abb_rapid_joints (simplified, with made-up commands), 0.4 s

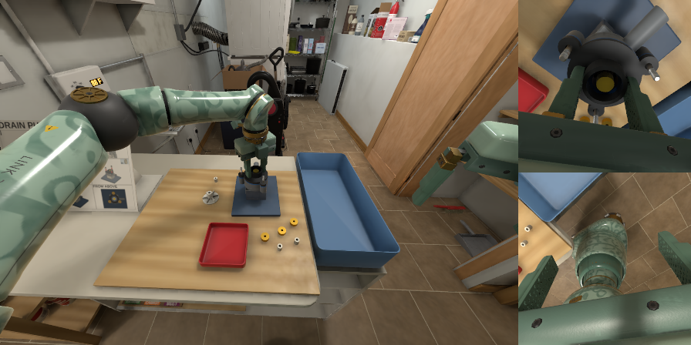R joints 138 62 -100 122 -106 124 -143, 382 -267 285, 0 0 -100, -32 -95 0, 110. L joints 111 15 -107 68 -105 98 60, 596 94 134, 1 1 -100, 64 -77 0, 43. Torso joints 270. Camera 178 14 493, 75 12 -65, 16 -99 0
T_ROB_R: MoveAbsJ [137.8,61.7,-99.9,122.4,-105.8,124.4,-143.1], v10, fine, tool0;
T_ROB_R: g_MoveTo 110.0;
T_ROB_L: MoveAbsJ [111.3,14.9,-106.6,68.0,-105.4,97.5,60.4], v10, fine, tool0;
T_ROB_L: g_MoveTo 43.2;
Set_torso [270.0];

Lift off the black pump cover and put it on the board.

T_ROB_R: MoveAbsJ [137.8,61.7,-99.9,122.5,-105.8,124.4,-143.0], v10, fine, tool0;
T_ROB_L: MoveAbsJ [112.8,14.8,-106.5,67.7,-104.9,99.1,59.4], v40, fine, tool0;
T_ROB_L: g_MoveTo 38.3;
